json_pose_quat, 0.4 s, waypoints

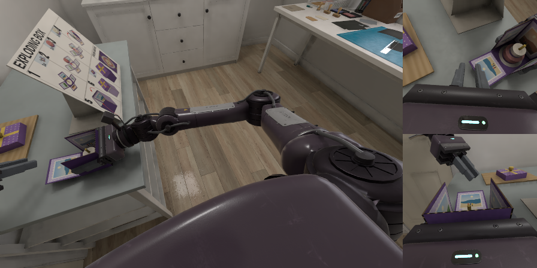R 462 196 58, 8 99 -14, 100 -8 -1, 89. L 484 314 78, 54 -45 -71, -62 -78 2, 20. Base. Camera 118 -31 456, 51 -27 -82, -46 -89 0
{"right": {"position": [0.462, 0.196, 0.058], "rotation": [0.445, -0.557, -0.509, -0.481], "gripper": 0.089}, "left": {"position": [0.484, 0.314, 0.078], "rotation": [0.135, 0.875, -0.301, 0.353], "gripper": 0.020}, "base": [0.000, 0.000, 0.000]}

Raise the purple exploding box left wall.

{"right": {"position": [0.463, 0.195, 0.068], "rotation": [0.446, -0.557, -0.510, -0.481], "gripper": 0.084}, "left": {"position": [0.485, 0.326, 0.029], "rotation": [0.169, 0.833, -0.378, 0.366]}}
